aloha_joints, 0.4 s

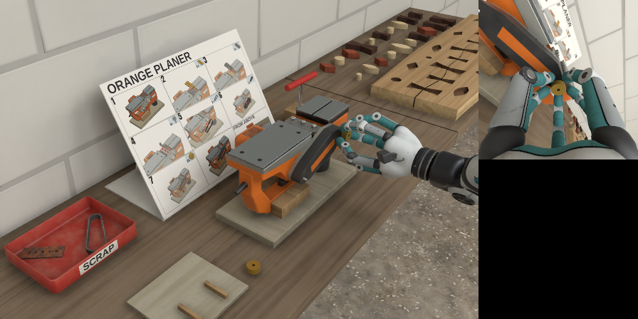R joints 54 40 94 117 65 -61, 647 -470 154, 100 -1 0, -1 -98 19, 30, tips 0 -23 147, 22 -7 146, 14 19 146, -13 19 147, -23 -7 146. Torso joints 493. Base. Camera 237 390 698, 53 -65 -54, -78 -63 0
[0.948, 0.693, 1.643, 2.047, 1.130, -1.070, 0.19, 0.000, -0.023, 0.147, 0.022, -0.007, 0.146, 0.014, 0.019, 0.146, -0.013, 0.019, 0.147, -0.023, -0.007, 0.146, 0.493, 0.000, 0.000, 0.000]

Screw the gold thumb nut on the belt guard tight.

[0.948, 0.690, 1.644, 2.040, 1.124, -1.909, 0.19, 0.000, -0.023, 0.147, 0.022, -0.007, 0.147, 0.014, 0.018, 0.146, -0.014, 0.018, 0.147, -0.023, -0.007, 0.146, 0.493, 0.000, 0.000, 0.000]
